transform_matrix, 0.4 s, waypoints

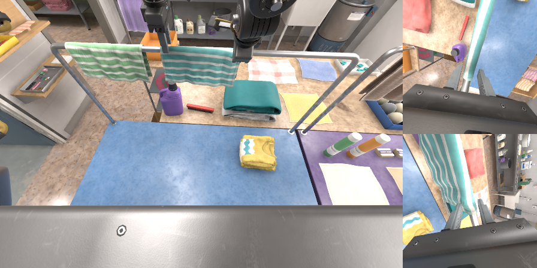R 621 -119 1343, 70 -4 -72, 72 -5 70, 36. L 647 117 1349, 14 -1 -99, -99 6 -14, 36. Base. Head 0 58. Camera 119 0 1625, 53 0 -85, 0 -100 0
right matrix: 0.064 0.716 0.696 0.621 0.998 -0.049 -0.041 -0.119 0.005 0.697 -0.717 1.343; gripper: 0.036
left matrix: -0.066 -0.989 0.136 0.647 -0.998 0.065 -0.011 0.117 0.002 -0.137 -0.991 1.349; gripper: 0.036
base: 0.000 0.000 0.000
head: -0.001 1.013

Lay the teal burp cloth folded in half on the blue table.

right matrix: 0.063 0.684 0.727 0.631 0.998 -0.042 -0.047 -0.120 -0.002 0.728 -0.685 1.334
left matrix: -0.065 -0.986 0.156 0.649 -0.998 0.064 -0.010 0.116 0.000 -0.156 -0.988 1.335
head: 0.000 1.013
